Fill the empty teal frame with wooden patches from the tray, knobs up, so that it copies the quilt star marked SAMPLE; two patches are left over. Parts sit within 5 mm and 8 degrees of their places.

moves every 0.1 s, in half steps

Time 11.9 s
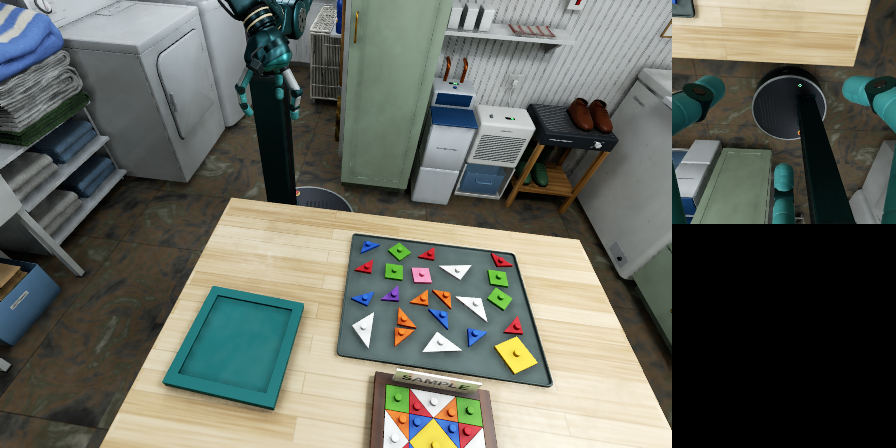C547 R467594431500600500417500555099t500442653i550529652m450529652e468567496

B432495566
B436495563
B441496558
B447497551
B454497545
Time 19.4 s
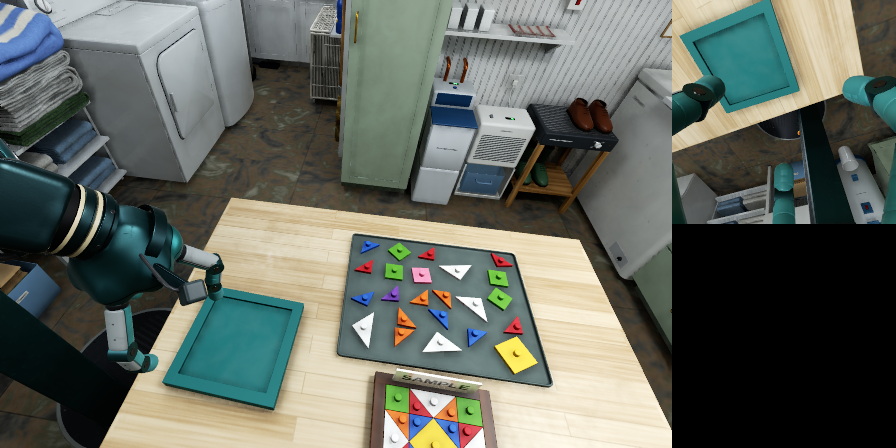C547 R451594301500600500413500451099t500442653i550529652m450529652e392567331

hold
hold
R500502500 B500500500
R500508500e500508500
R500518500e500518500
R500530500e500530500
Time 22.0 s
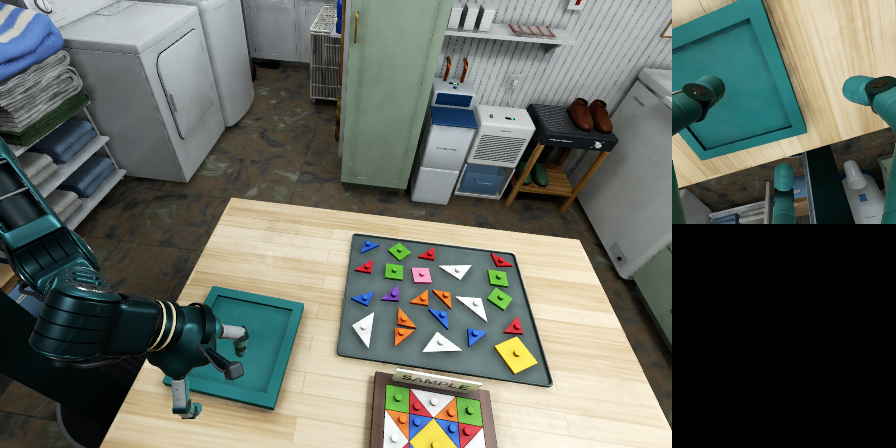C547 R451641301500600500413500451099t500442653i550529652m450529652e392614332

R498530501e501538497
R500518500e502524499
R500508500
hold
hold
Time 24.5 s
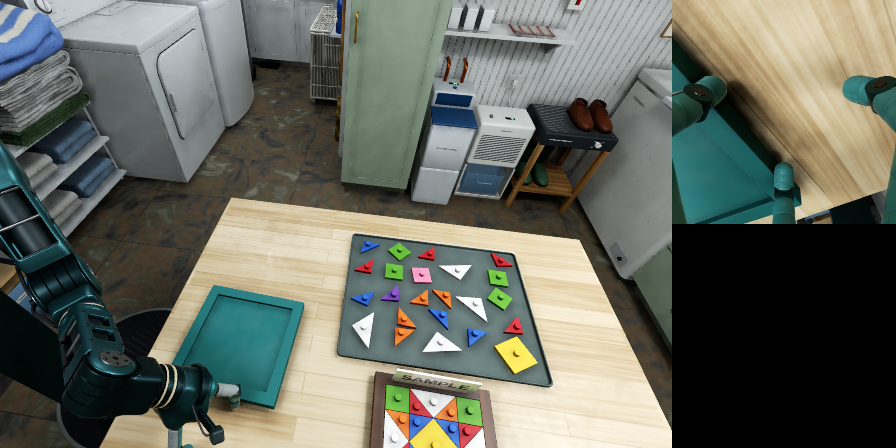C547 R443677295500600500405500468097t500443653i550529652m452528652e382634335

R519510574m498501500
R521504580t500498500m497502500
R524504581t500497500m496502500
R523502579
R521502578t500496500m496503500
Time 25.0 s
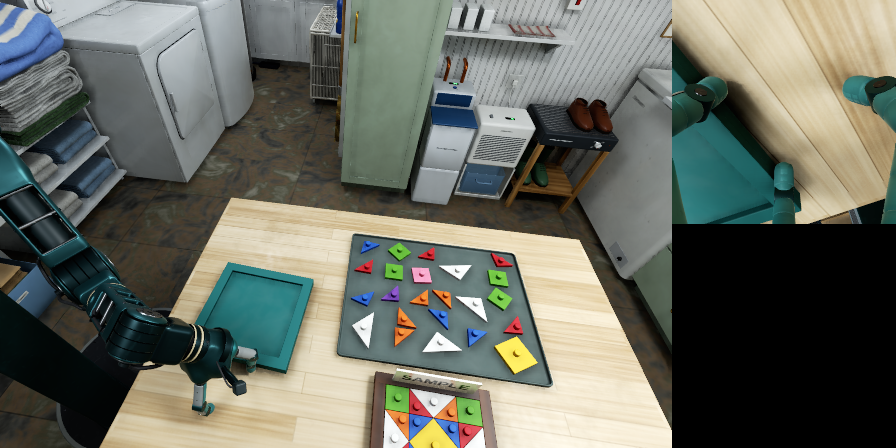C547 R448677312500600500405500468098t500443653i550529652m451528653e382641345

R521500578
R521500578t500496500m496503500
R523500577
R523500577t500496500m496502500
R521500578
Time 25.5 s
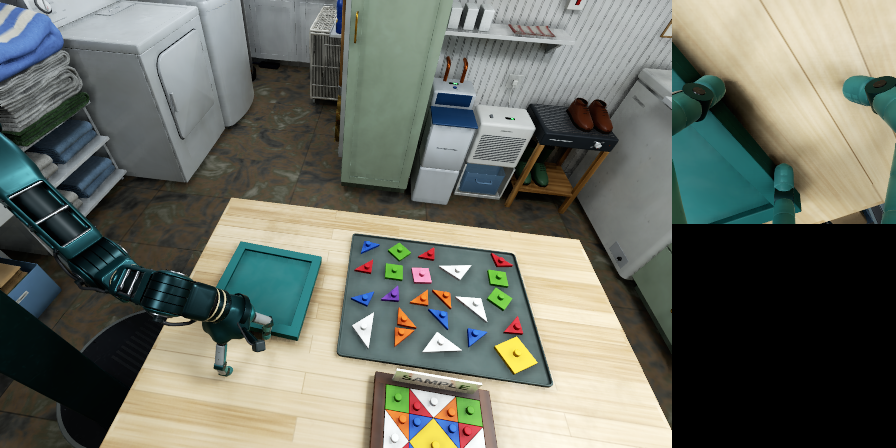C547 R453677330500600499405500468100t500442653i550529652m449529653e383645354

R521502578
R521500578t500497499m497502499
R521500578
R521500578
R521500578m498501500
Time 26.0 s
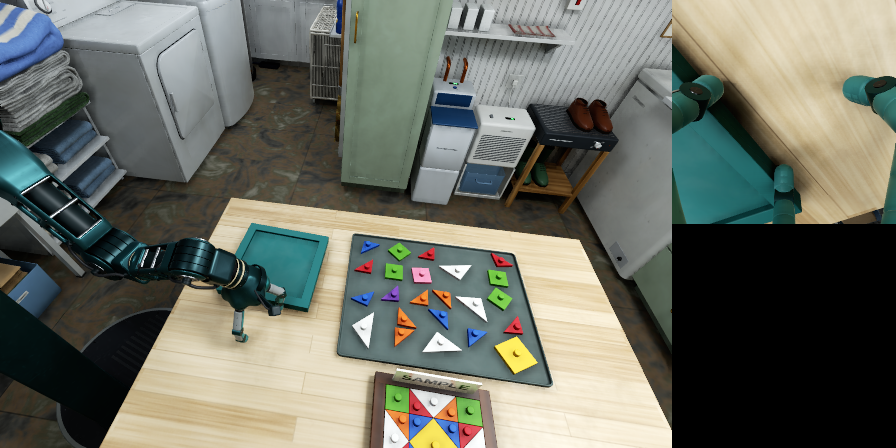C547 R458678347500600500405500468101t500441652i550529652m449530652e385647363

R521500578t500498500
R522500575
R519500568
R513500553t500499500
R508498527
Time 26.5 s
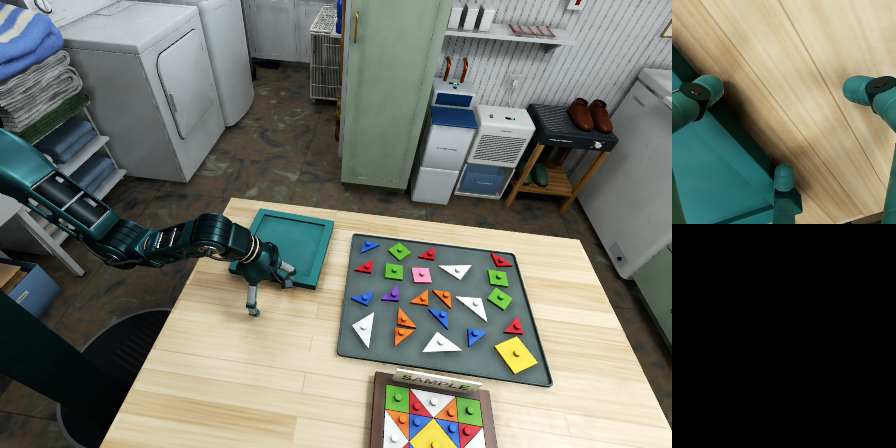C547 R462678361500600500405500468101t500441652i550529652m449529652e387647370

R502492506
R500472496
R500448496m499500500
R499432498t500501500m501499500
R500428500m502499500
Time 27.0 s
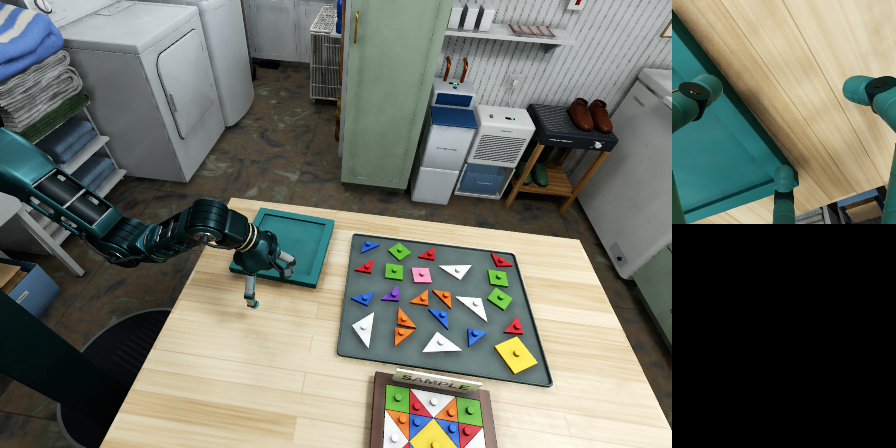C547 R462667361501600500405501468102t500440652i550529652m448530652e390645369

R500452500
R500480500
hold
hold
R500486500t500502500i497499500m503499500
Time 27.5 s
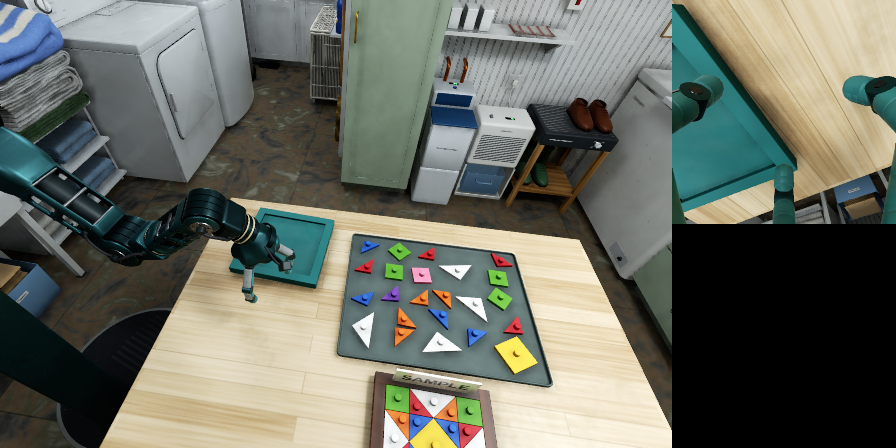C547 R462662361500600500405500468101t500441652i550529652m449529652e392642368

R500472500t500508500i493496500m507496500
R500466500t500511500i490494500m511494500
R500474500t500510501i490494499m511494500
R500484500t500511496i490494493m510494494
Rt500511491i490494489m510494489
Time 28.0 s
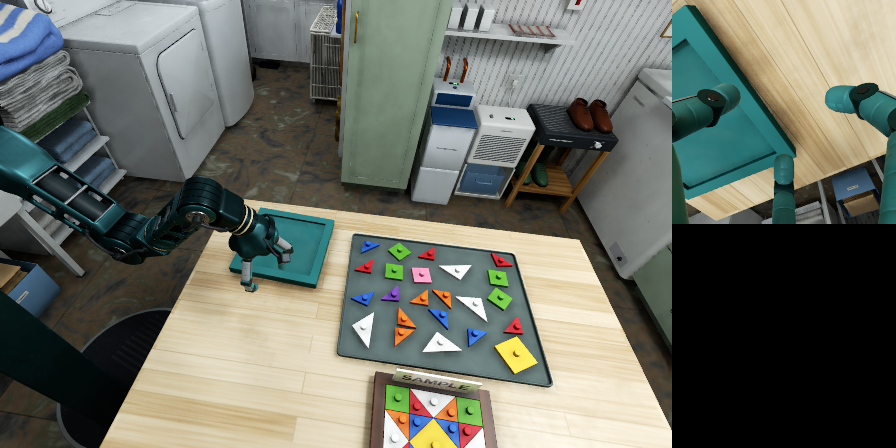C547 R462656361500600500405500468068t500456650i536521649m464521649e395640368

Rt500511488i489494486m511494485
Rt500512488i490494490m510494489
Rt500510492i490494494m510494494
Rt500507496i491495498m509495498 B500500508
Ri495497500m505497500 B500500525
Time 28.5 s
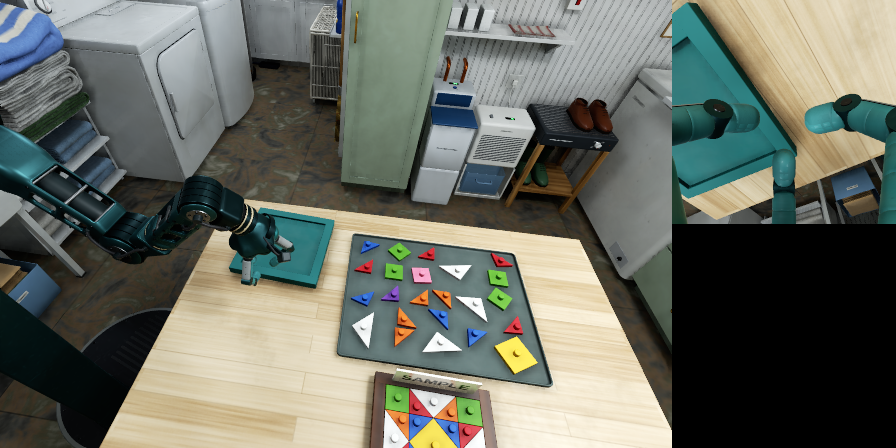C547 R462656363500600500406500467035t500472637i521512636m479512636e395640368

R499500503t500503500i496498500m504497500 B500500544
R500500504t500505500i497498500 B500500554
Rt500504500i499500500m501500500 B500500553
Rt500504498i496498497m504498497 B500500542
Rt500501500i499500500m501499500 B500500524
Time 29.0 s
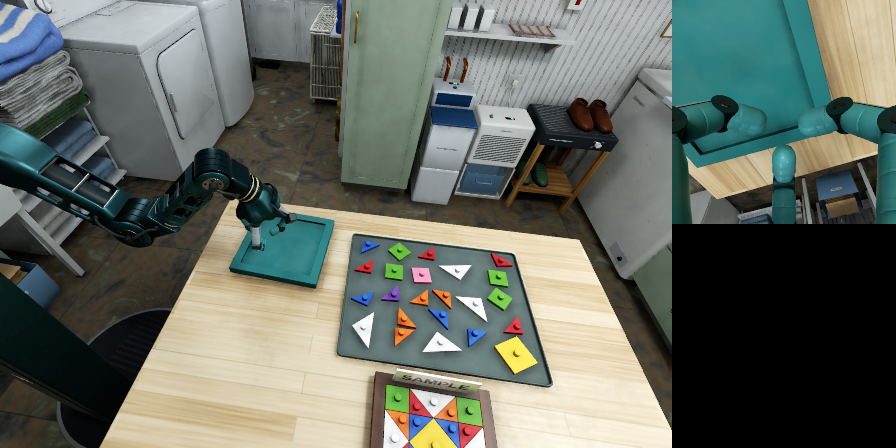C547 R461656386500600500413500452025t500477636i517510635m483510635e394640379

Rt500501499i498499499m502499499 B504500512
R500500496t500505498i493496497m507496497 B514500514
R500500500t500502501i501500501m499500501 B528501527
Rt500501501 B542501541
R501502515 B553502551
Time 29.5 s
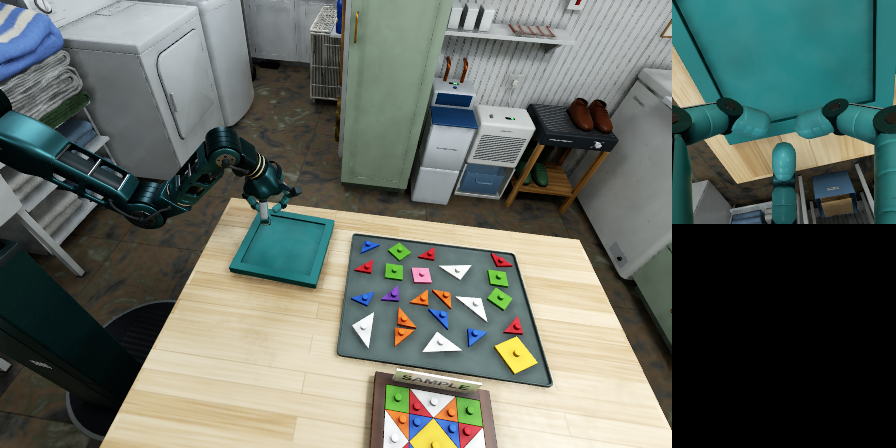C547 R461656409500600501417501444022t500480636i516509636m484509636e394640395

R500502511 B561503560
B565504567
B566504567
B564504564
B559503559
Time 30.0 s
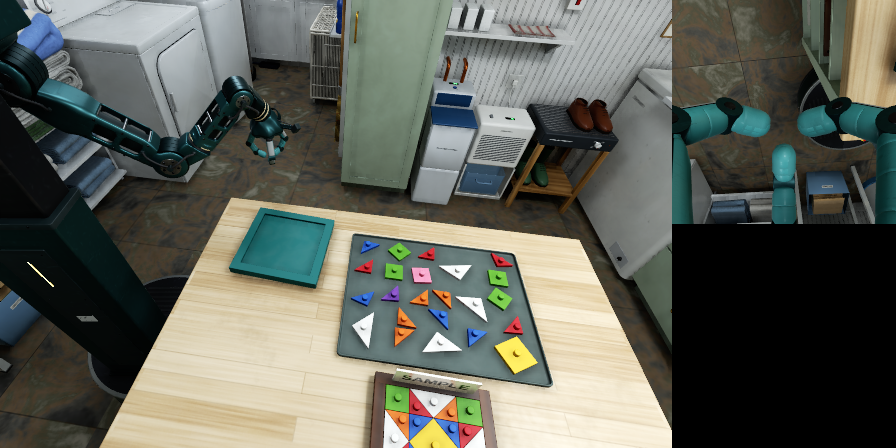C547 R452656473500600500433500426024t500480636i517510636m482510636e391640441

B550503551
B540502540
B527501527
B513501511
R503498490 B505500501
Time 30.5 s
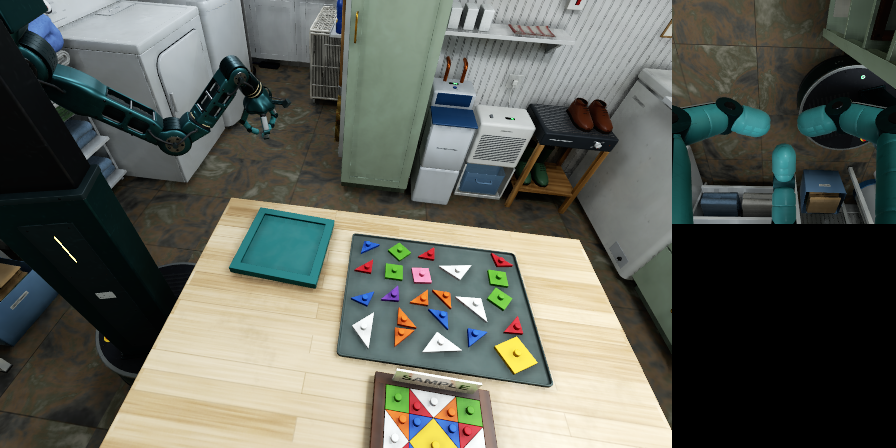C547 R443656500500600500441500419024t500480636i517510636m482510636e385640467

B505500493
B510500485
B516500478
B521500470
B526500462
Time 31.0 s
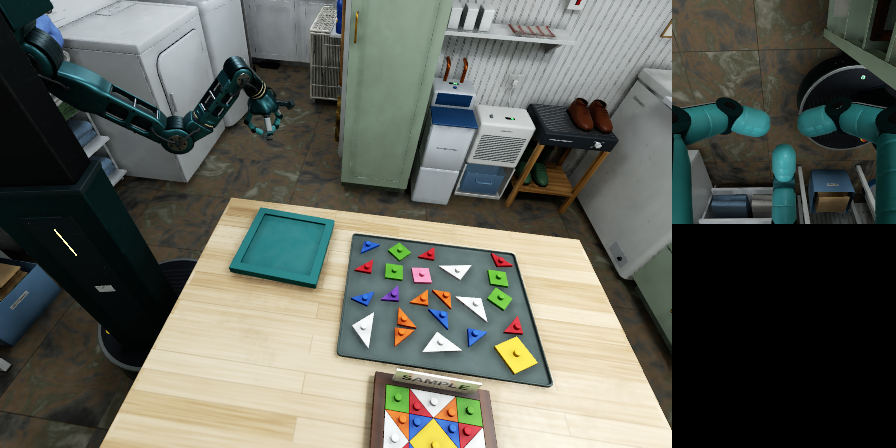C547 R448656499500600500436500424024t500480636i518510636m482510636e387640469

R502500499 B530499454
B535499447
R502500499 B539498442
B543498437
B547497431
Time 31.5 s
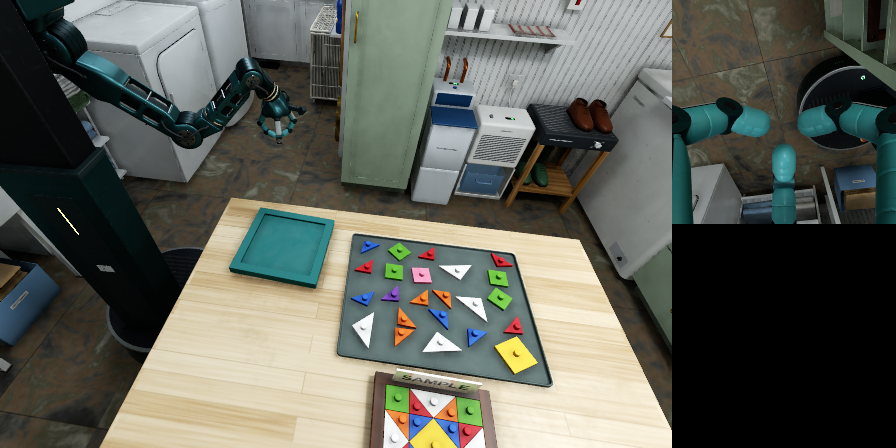C547 R459656494500600500422500437024t500480636i518510636m482510636e393640477

R500500500500502500500 B550497426
B553496421
B556495418
B559495415
B560495415
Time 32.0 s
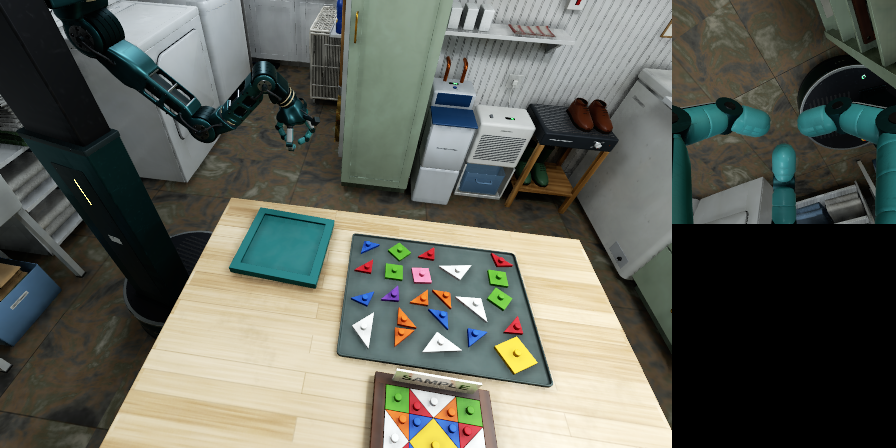C547 R472656484500600500407500462024t500480636i518510636m482510636e404640485

B561495413
R501502497 B562494411
B563494410
B563494411
B563494412
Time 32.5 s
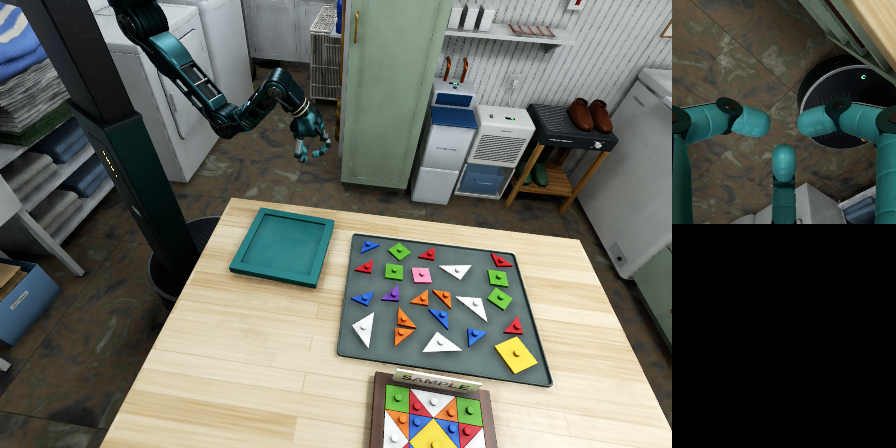C547 R484656468500600500400500494024t500480636i518510636m482510636e419640491

B563494413
B562494415
B560495417
B558495419
B556495423
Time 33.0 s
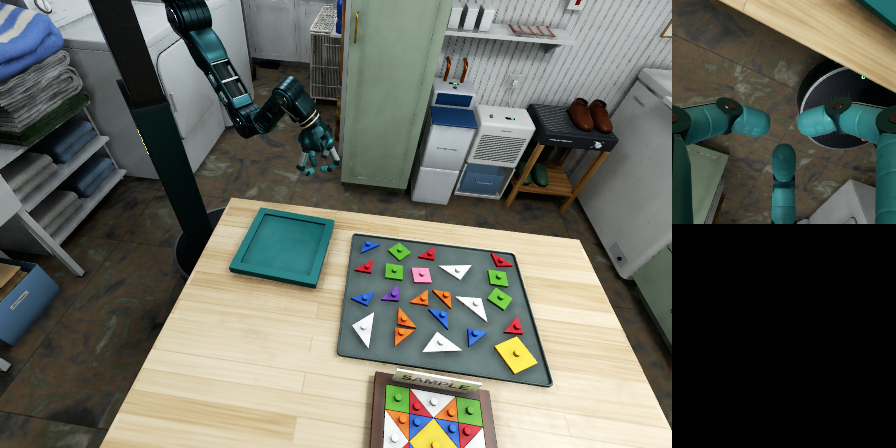C547 R490656453500600500402500521024t500480636i518510636m482510636e436640492

B553495426
R500500500 B550496431
B547496436
B543496441
B539497445
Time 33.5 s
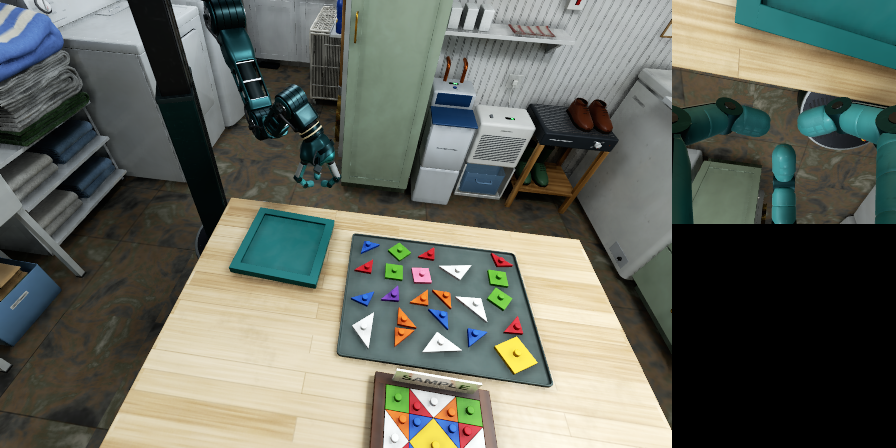C547 R491656436500600500412500547024t500480636i518510636m482510636e449640490

B535497453
R500498500 B531498460
B526498467
B521498475
R498500501 B516499480
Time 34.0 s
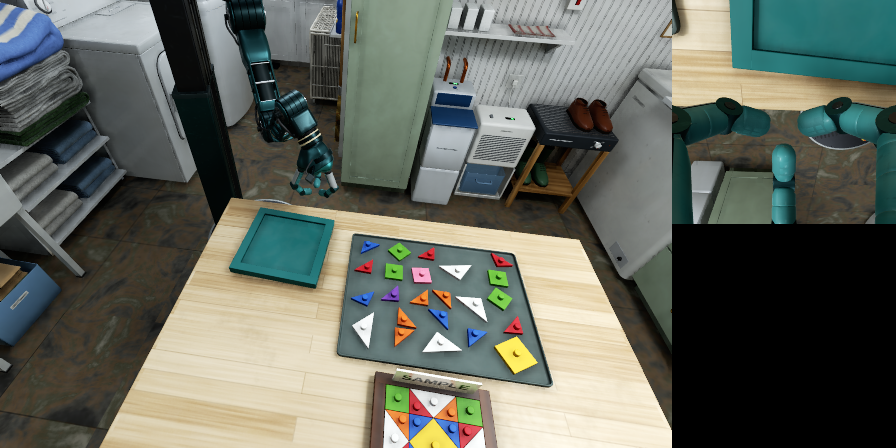C547 R491656428500600500419500559024t500480636i518510636m482510636e456640486

R498500501 B511499487
R501500502500498500500 B506499493
B505499495
B511499488
B522498476
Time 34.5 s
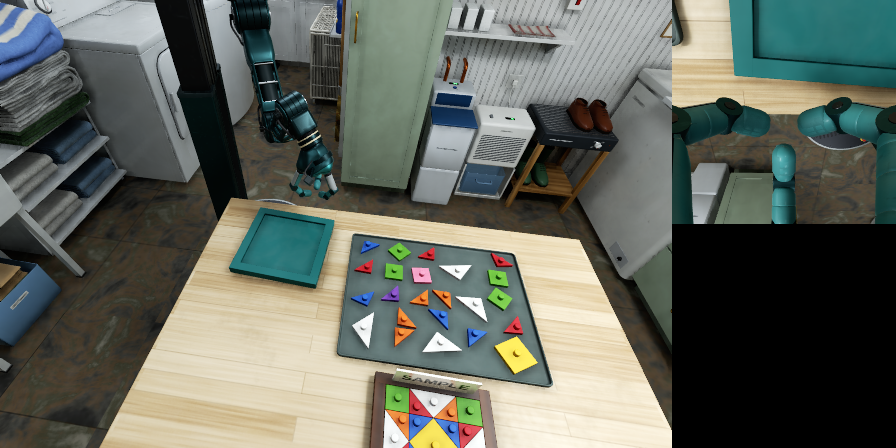C547 R490656425500600500421500562024t500480636i518510636m482510636e459640485

R502500499 B535498466
R506502498 B547498461
B557497453
B563497445
R500502500 B567497441
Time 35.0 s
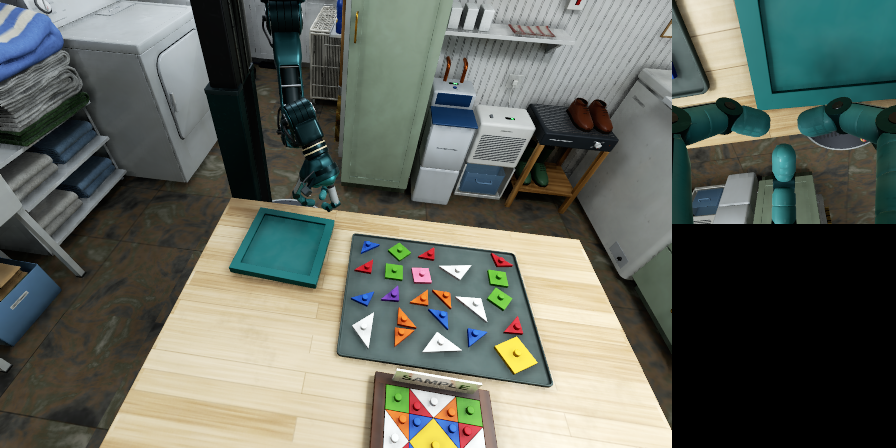C547 R495656414500600500434500575024t500480636i518510636m482510636e473640480

B568497439
B566497438
R499500498 B561497442
B554498448
B545499457
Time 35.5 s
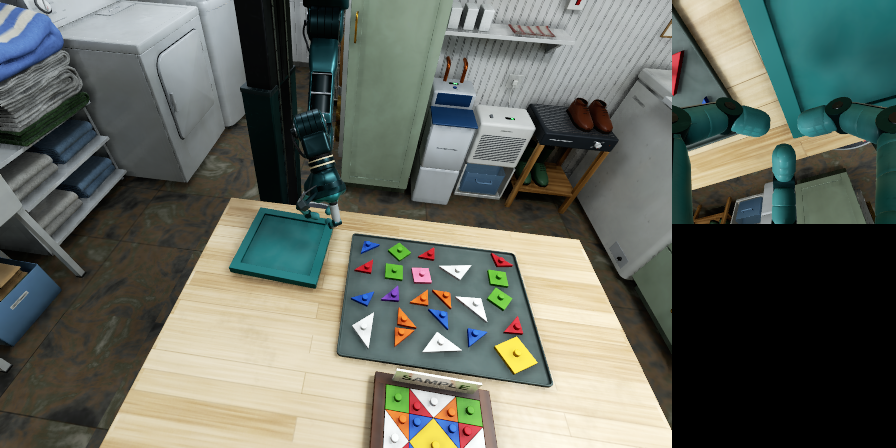C547 R497656401500600500452500588024t500480636i518510636m482510636e491640469

B534500469
R499498503 B521500481
hold
R499498503
hold
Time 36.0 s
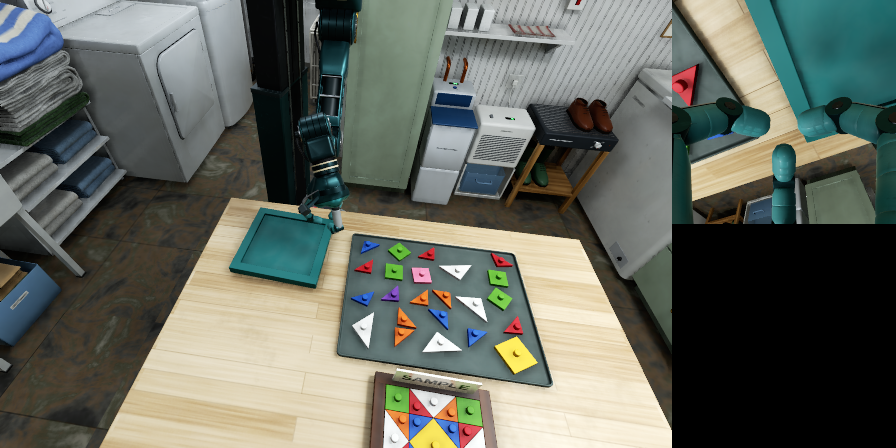C547 R499656398500600500456500590024t500480636i518510636m482510636e497640465

hold
hold
hold
hold
hold
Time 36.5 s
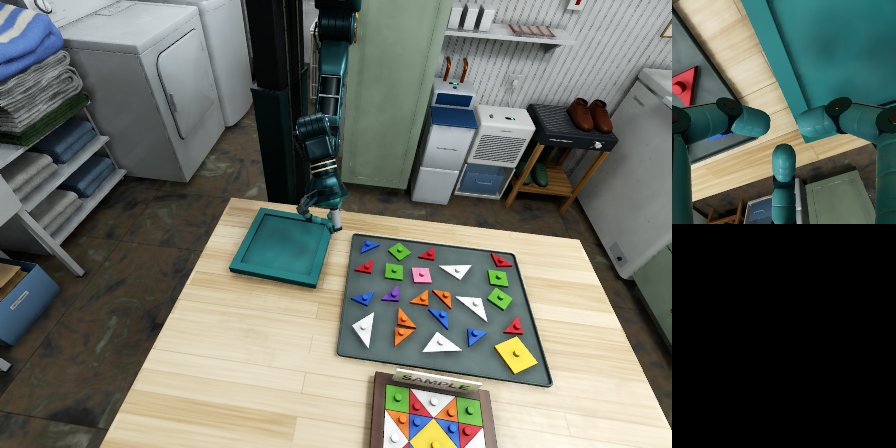C547 R498656398500600500456500590024t500480636i518510636m482510636e496640465

hold
hold
R506500498
R522500485500494500500
R545500472500488500500
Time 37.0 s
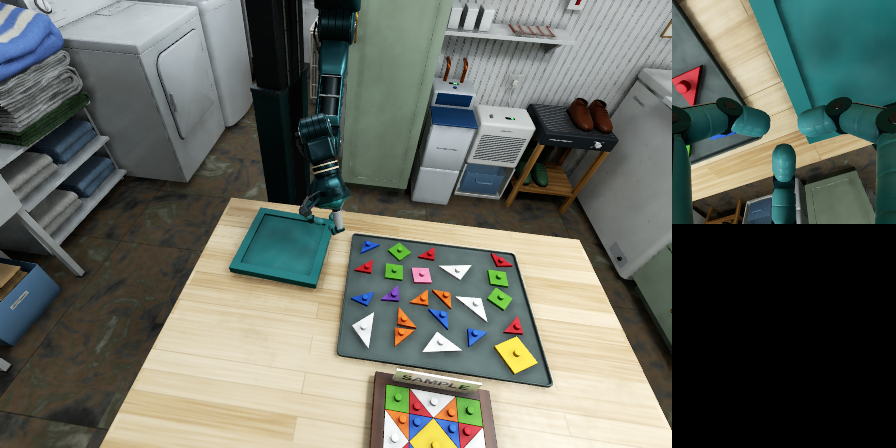C547 R500656397500600500455500589024t500480636i518510636m482510636e497639465

R574500457500482500500
R594500450500480500500
R604500448500478500500
R606502453498478501500
R607512460497478499500
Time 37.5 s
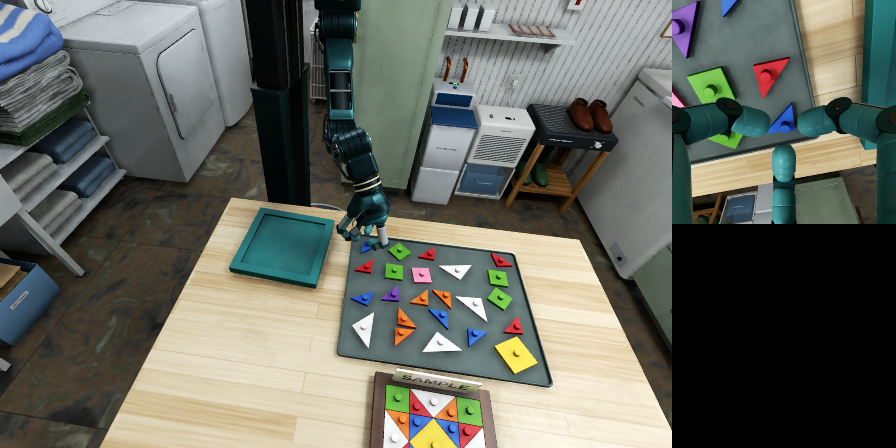C547 R525657384499600501439499579024t500480636i518510636m482510636e508630457

R604526465497480499500
R593548474497482499500
R574564481497486499500
R543564490499492498500
R518550496
